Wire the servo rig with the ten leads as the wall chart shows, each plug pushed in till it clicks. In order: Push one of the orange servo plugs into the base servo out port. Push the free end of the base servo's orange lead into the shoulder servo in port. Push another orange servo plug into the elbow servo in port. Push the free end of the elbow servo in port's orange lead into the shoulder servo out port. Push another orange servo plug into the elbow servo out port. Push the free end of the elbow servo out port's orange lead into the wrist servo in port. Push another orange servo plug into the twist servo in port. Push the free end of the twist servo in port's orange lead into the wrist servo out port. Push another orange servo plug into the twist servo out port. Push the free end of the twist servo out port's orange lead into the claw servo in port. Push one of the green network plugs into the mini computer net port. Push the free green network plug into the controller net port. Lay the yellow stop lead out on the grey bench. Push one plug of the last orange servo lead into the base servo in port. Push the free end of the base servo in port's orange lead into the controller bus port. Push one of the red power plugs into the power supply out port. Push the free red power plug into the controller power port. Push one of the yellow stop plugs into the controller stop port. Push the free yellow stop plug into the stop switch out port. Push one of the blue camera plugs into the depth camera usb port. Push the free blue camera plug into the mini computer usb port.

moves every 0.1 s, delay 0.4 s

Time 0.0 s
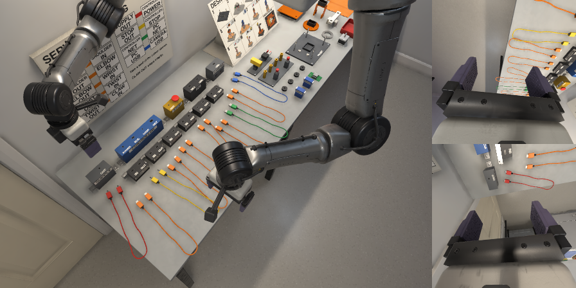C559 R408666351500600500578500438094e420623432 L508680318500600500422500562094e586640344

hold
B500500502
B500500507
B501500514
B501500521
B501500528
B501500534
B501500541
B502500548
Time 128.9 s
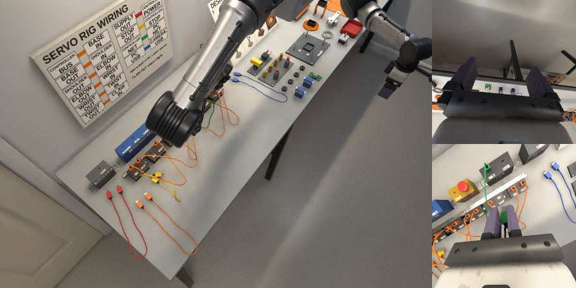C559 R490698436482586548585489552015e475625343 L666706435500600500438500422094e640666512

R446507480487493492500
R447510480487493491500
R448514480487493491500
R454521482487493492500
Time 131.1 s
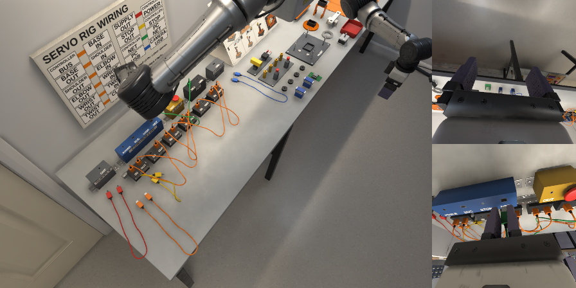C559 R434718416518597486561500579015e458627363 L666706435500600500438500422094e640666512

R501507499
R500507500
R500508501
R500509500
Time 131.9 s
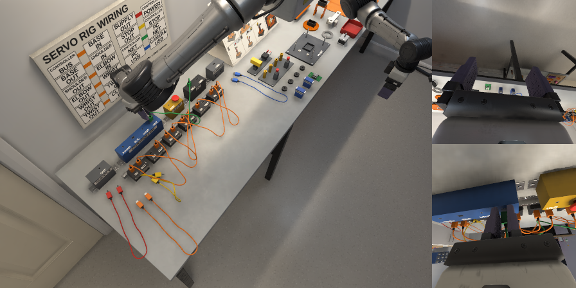C559 R433724416530592476562501579015e457634373 L666706435500600500438500422094e640666512

R501502500501500501515
R501501500501500501507
R501500500
hold
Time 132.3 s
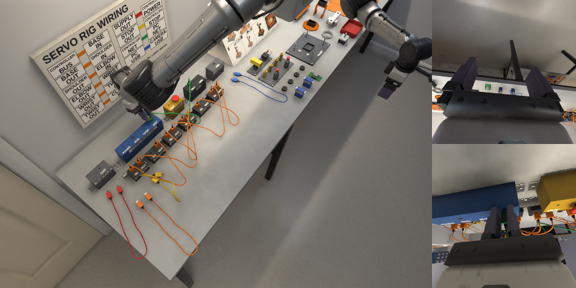C559 R433726416531592475561500579015e457634375 L666706435500600500438500422094e640666512

R501500500501500501500
hold
hold
hold
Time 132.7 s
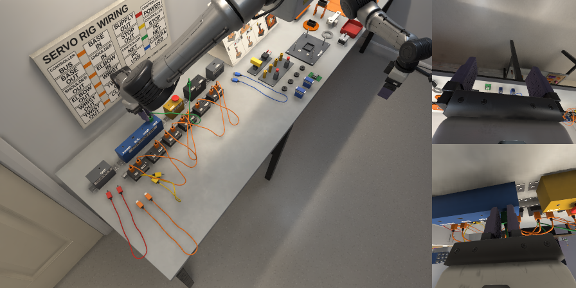C559 R433726416530592476562500579015e457634374 L666706435500600500438500422094e640666512

R499500500
hold
hold
hold
R500494501501501501500
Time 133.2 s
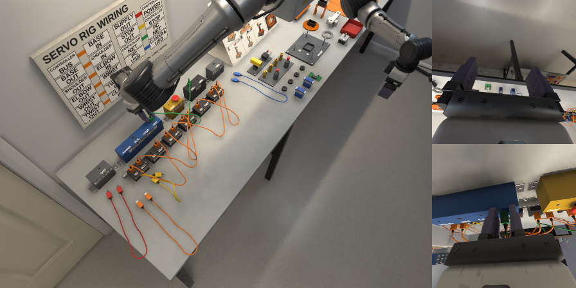C559 R433726416530593476562500579022e457634374 L666706435500600500438500422094e640666512

R500485501503501503500
R501471499507502507500
R505462497511503511500e505470459
R520462491512503512500
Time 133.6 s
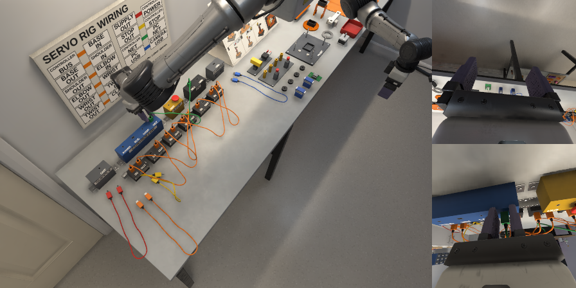C559 R433725416529593477562500579022e457634373 L666706435500600500438500422094e640666512

R536469486512503512500
R546477483512503512500
R549481482513504512512
R550485481513504512500
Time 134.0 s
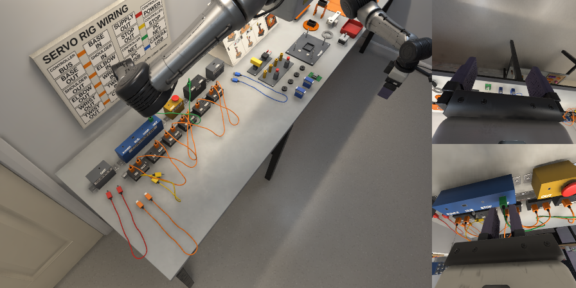C559 R435713416518598487564499576022e458626363 L666706435500600500438500422094e640666512

R550487480512503512500
R548489481512503511500
R546490483512503510500
R544492483511503510500
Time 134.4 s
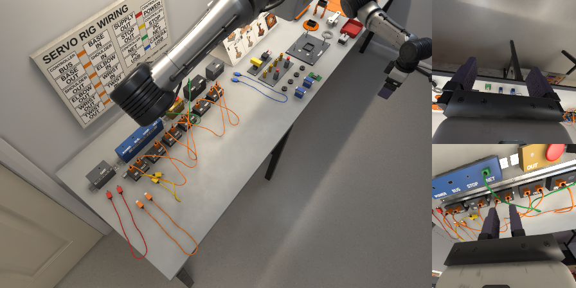C559 R453703409500600504569498573022e463609345 L666706435500600500438500422094e640665512

R543492484510503510500
R543493483510503511500
R544493483511504511500
R545493483512504511500
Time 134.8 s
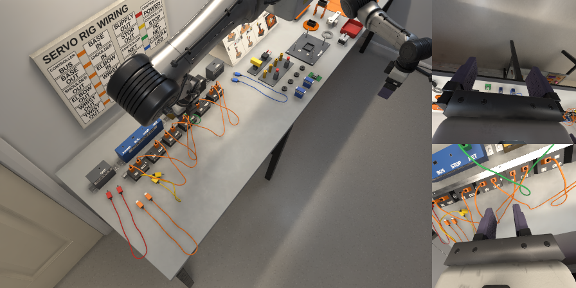C559 R473699401484597521572497569034e468596336 L666706435500600500438500422094e640665512

R544493483512503512500
R541494484512503512500
R531495489511503511500
R519497494508503508500
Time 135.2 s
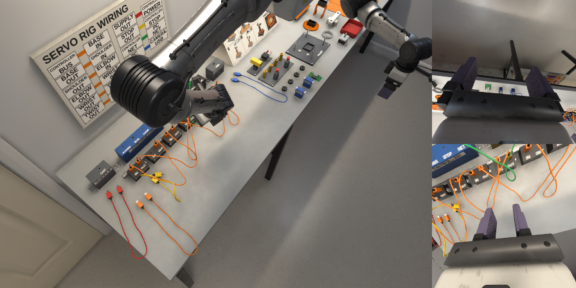C559 R491696393472589536576498565034e471594333 L666706435500600500438500422094e640665512

R508499498504502504500
R501500499
R499500500501500501500
hold
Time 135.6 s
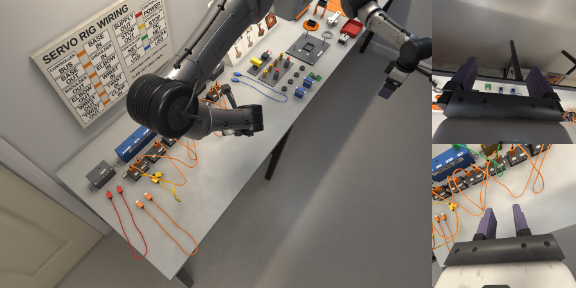C559 R506693387460577551579500562034e476600331 L666706435500600500438500422094e640665512

R500500500500500500500
R500500500 B500498500
B500492500
B500480500
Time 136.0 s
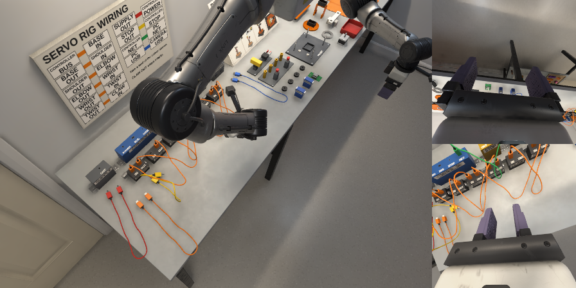C559 R507693387459574553579500561034e477602330 L666706435500600500438500422094e640665512

B500467500
B500454500
B500445500
B500438501
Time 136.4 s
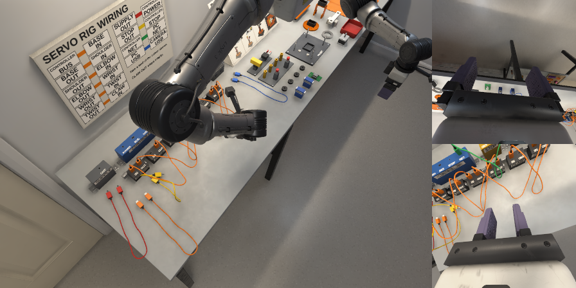C559 R507693386459574553579500561034e476602329 L666706434500600500438500422094e640665511

B500435501
B500434500
B500436500
B500441500
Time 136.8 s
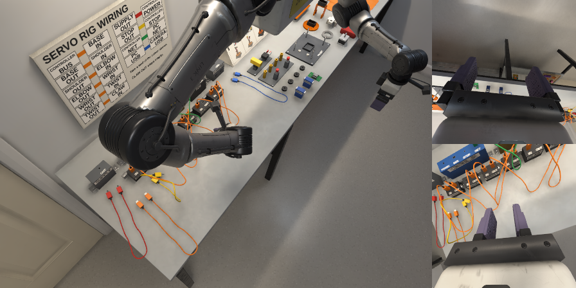C559 R494693370459574553579500561034e466602316 L653706418500600500438500422094e629665498

B500450500
B500460500
B500472500
B500485500
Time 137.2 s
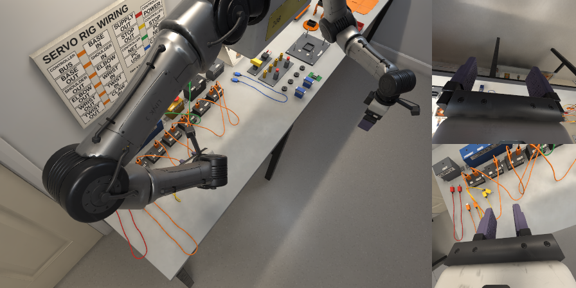C559 R477693348459574553579500561034e449602294 L636706397500600500438500421094e612665477

hold
hold
hold
hold
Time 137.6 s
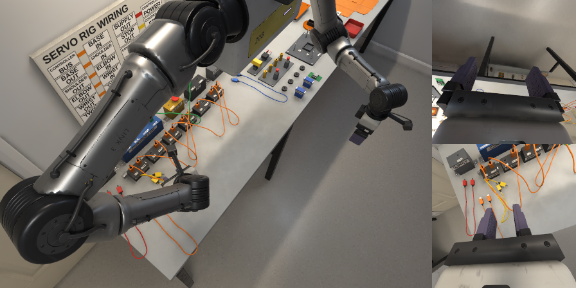C559 R467693336459574553579500561034e438602280 L626706384500600500438500421094e601665463

hold
hold
R500501500500500500490
R499503501
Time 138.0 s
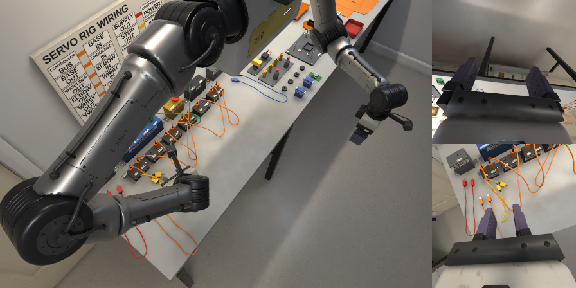C559 R468693336459574553579500561034e437602280 L627706385500600500438500421094e600665462

R497508502
R495516505
R494522506
R494525506
R494525505
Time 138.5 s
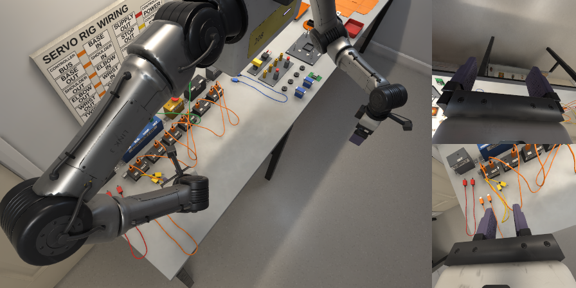C559 R467694336459574553579500561030e437602280 L626706385500600500438500421094e600665462

R496520504
R498512502
R500506500
hold
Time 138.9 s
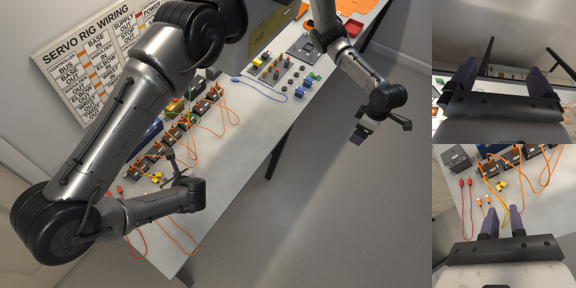C559 R465702338459574553579500561024e439608280 L626706385500600500438500421094e600665462

hold
R500499500500500500476
hold
hold
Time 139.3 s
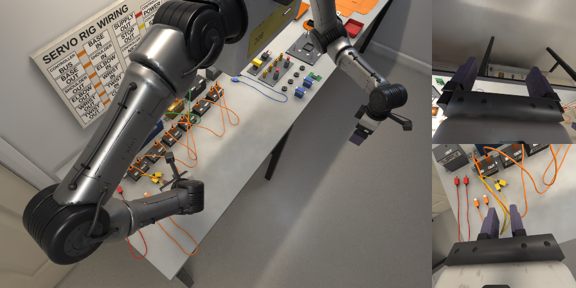C559 R464708339459574553579500561024e440613281 L626706384500600500438500421094e600665462

hold
hold
hold
hold
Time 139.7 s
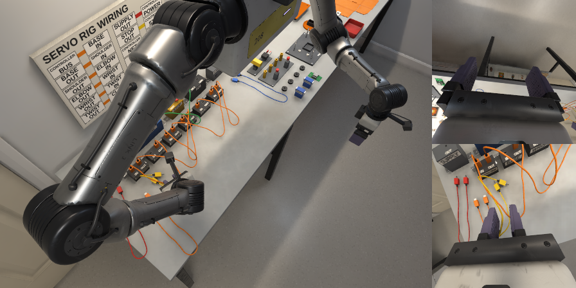C559 R464708339459574553579500561019e440612281 L626706385500600500438500421094e600665462

hold
hold
hold
hold
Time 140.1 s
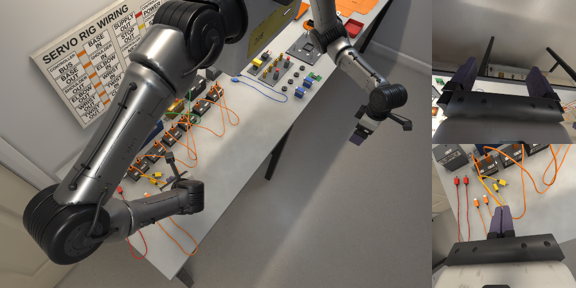C559 R464708339459574553579500561001e440612281 L626706385500600500438500421094e600665462

hold
R504501499500499500500
R509502497501497501500
R518504493501496501500
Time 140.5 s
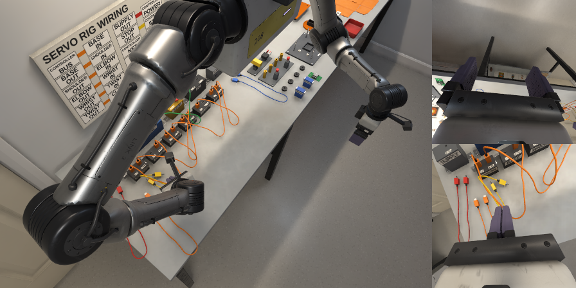C559 R464708339459574553579500561001e440612281 L626706385500600500438500421094e600665462

R525505490501495502500
R530506488502494502500
R534507487502494502500
R535508486502494502500
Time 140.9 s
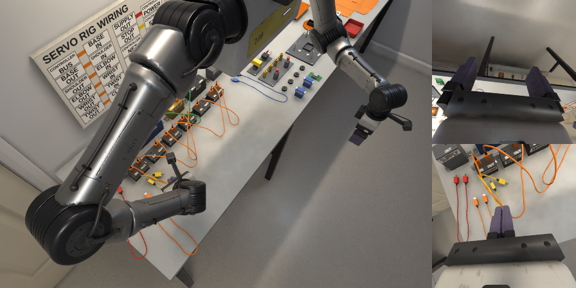C559 R466708339458574553578500563001e441614281 L626706385500600500438500421094e600665462

R534508486501494501500
R534508486501494501500
R534507487501494502500
R534507486502494502500e532516499
